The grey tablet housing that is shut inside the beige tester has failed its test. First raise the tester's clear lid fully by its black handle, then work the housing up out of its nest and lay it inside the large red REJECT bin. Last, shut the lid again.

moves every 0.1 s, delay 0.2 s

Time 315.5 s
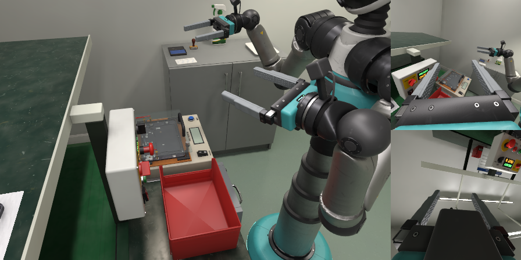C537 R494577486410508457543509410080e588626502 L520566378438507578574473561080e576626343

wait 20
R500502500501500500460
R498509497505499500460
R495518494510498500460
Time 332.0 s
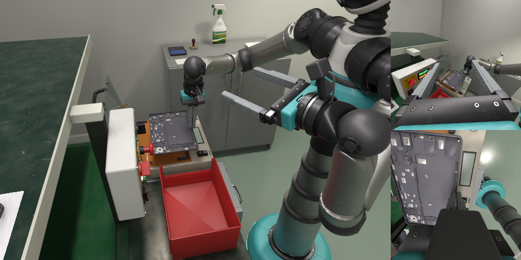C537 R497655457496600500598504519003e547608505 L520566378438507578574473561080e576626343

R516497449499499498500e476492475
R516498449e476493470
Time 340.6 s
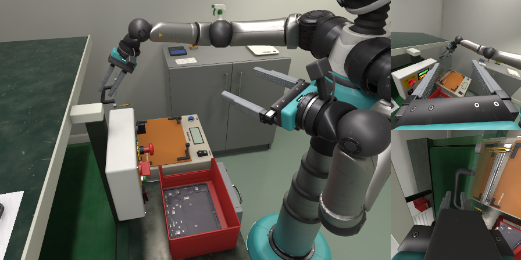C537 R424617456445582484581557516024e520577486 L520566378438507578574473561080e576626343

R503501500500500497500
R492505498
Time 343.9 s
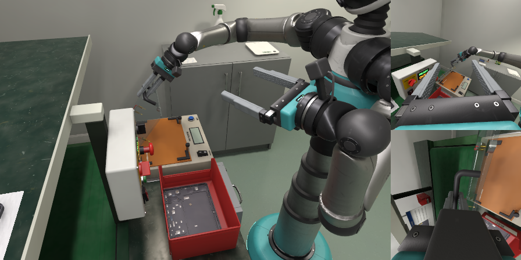C537 R454625462432571481570570513012e545583518 L520566378438507578574473561080e576626343

R535534507500500504500
R526529501500499503500e516506506
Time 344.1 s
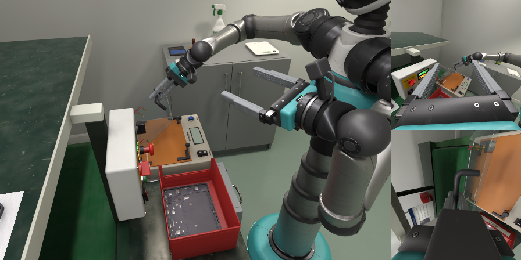C537 R463630464427566480565575512012e553581523 L520566378438507578574473561080e576625343

R514517495500498502500e512517501
R507509494e513526498
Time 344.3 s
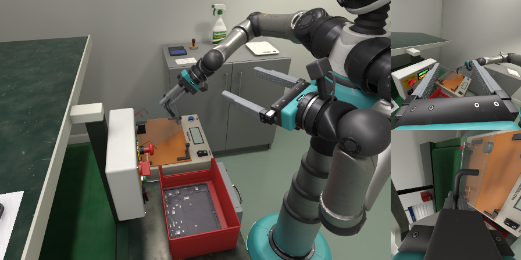C537 R471637465425563480562578512012e559581526 L521566378438507578574473561080e576626343

R505507498500499501500e517528498
R505507497e516526496
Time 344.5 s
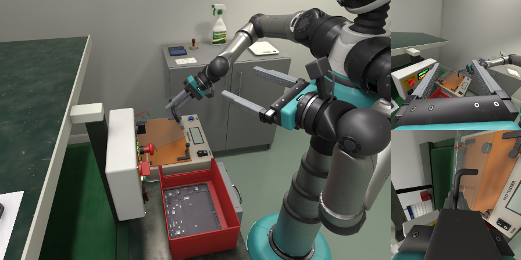C537 R474641466424562479561579512012e562583527 L520566378438507578574473561080e576625343

R504506497e514524495
R504506498500500501500e514522495
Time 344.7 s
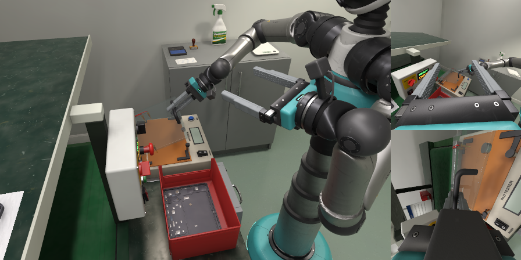C537 R475643466424561479560579512012e565589527 L520566378438507578574473561080e576626343

R504507498e513521494
R504506498e513520494
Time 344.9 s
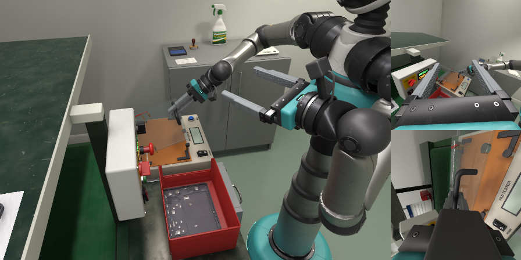C537 R476645466423561479560579512012e569594526 L520566378438507578574473561080e576625343

R504506499e513519493
R505510499500499502500e521528487
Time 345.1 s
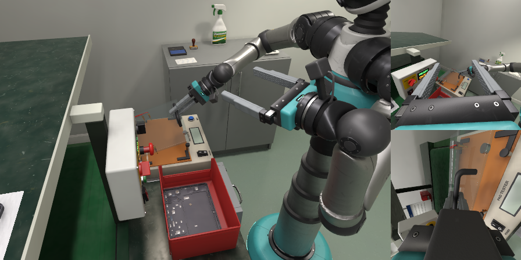C537 R477646466423560479559580512012e572598525 L520566378438507578574473561080e576626343

R507516500500500504500e532540478
R507517501500500503500e530536477
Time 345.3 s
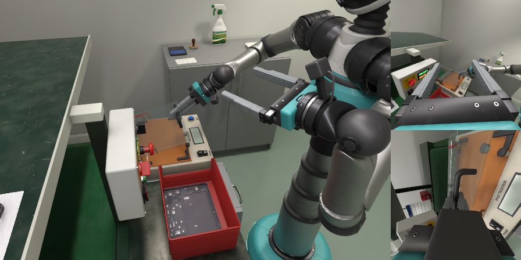C537 R478648467423560479559580511012e575602523 L520566378438507578574473561080e576626343

R505513501e518521485
R503509500e509510491
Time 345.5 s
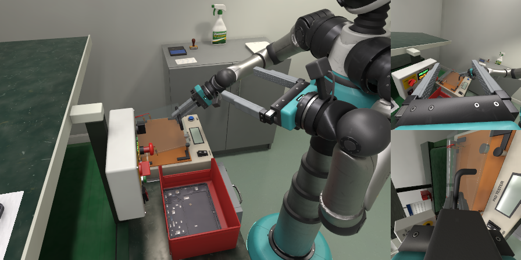C537 R480651467421558479557582511012e581610519 L520566378438507578574473561080e576625343

R503509500e506508493
R502508500e505507493
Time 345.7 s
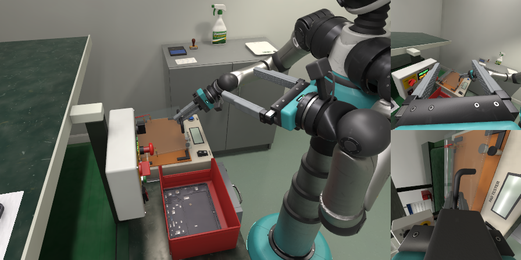C537 R481654467420557478556582511012e586615516 L520566378438507578574473561080e576626343

R502508500e505507493
R502508500
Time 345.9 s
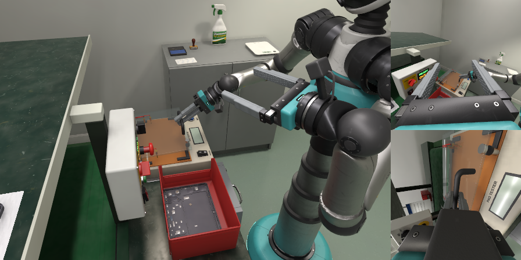C537 R481656467420557478556582511012e587616514 L520566378438507578574473561080e576625343

hold
hold
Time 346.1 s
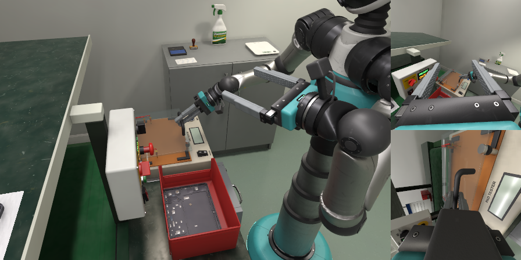C537 R482657467420556478555583511012e589618513 L521566378438507578574473561080e576625343

hold
hold
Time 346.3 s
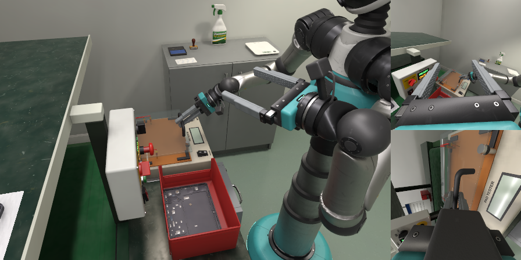C537 R482658467420556478555583511012e589618512 L520566378438507578574473561080e576625343

R500501500
R500500500500500499516e501504496
R500499500e501504496
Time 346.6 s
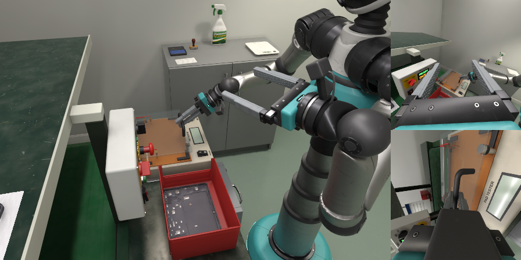C537 R482658467420556478555583511012e589618512 L520566378438507578574473561080e576625343

Re500502498
R499499500
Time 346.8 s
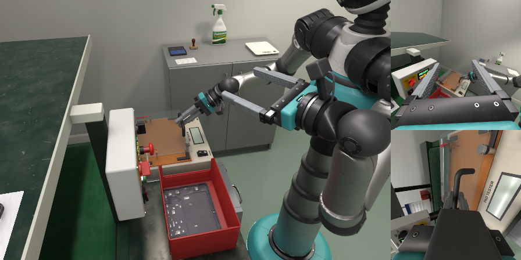C537 R482658467421557478556582511018e589619512 L520566378438507578574473561080e576626343

R501499500501500500504
R509495502e510500500
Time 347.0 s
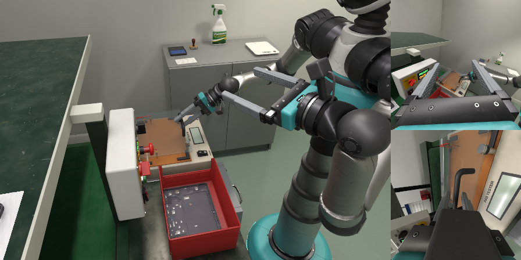C537 R482657467421557478556582511028e589619511 L520566378438507578574473561080e576626343

R517490505500500500524e519499500
R516481507500500499500e519498500
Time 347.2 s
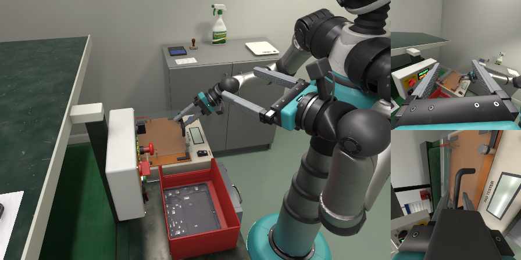C537 R483657467421557479556582512032e590619511 L520566378438507578574473561080e576626343

R511473509500500498500e509493506
R502467514501500494500
